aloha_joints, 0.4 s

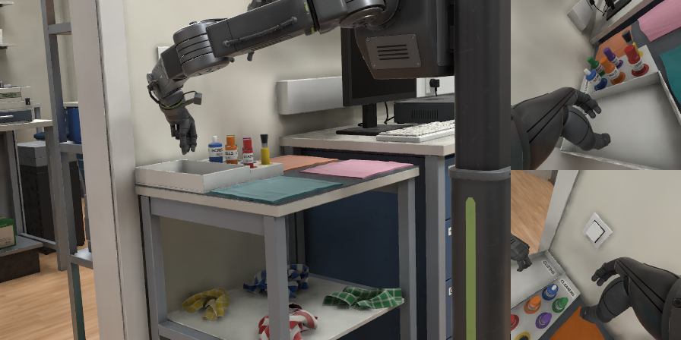R joints 111 22 -107 81 -95 56 -130, 630 -32 1122, -2 6 -100, 97 25 0, 46, tips 12 10 104, 20 69 105, 5 69 105, -9 34 55, -18 33 50. L joints 71 40 -83 69 101 -48 -39, 618 187 898, 0 0 -100, -53 85 0, 35, tips 13 -15 104, 20 -63 105, 5 -63 105, -8 -34 55, -18 -33 50. Torso joints 757. Base. Camera -671 1260 1095, 69 -71 -15, -72 -69 -5
[1.234, 0.705, -1.453, 1.205, 1.763, -0.840, -0.688, 0.44, 0.013, -0.015, 0.104, 0.020, -0.063, 0.105, 0.005, -0.063, 0.105, -0.008, -0.034, 0.055, -0.018, -0.033, 0.050, 1.940, 0.391, -1.867, 1.414, -1.651, 0.980, -2.261, 0.57, 0.012, 0.010, 0.104, 0.020, 0.069, 0.105, 0.005, 0.069, 0.105, -0.009, 0.034, 0.055, -0.018, 0.033, 0.050, 0.757, 0.000, 0.000, 0.000]

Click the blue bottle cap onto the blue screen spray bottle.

[1.231, 0.704, -1.453, 1.205, 1.761, -0.837, -0.689, 0.44, 0.013, -0.015, 0.104, 0.020, -0.063, 0.105, 0.005, -0.064, 0.105, -0.009, -0.034, 0.056, -0.017, -0.033, 0.049, 1.606, 0.719, -1.547, 1.733, -1.638, 0.736, -1.632, 0.57, 0.012, 0.010, 0.104, 0.020, 0.068, 0.105, 0.005, 0.068, 0.105, -0.009, 0.034, 0.054, -0.018, 0.033, 0.049, 0.759, 0.000, 0.000, 0.000]
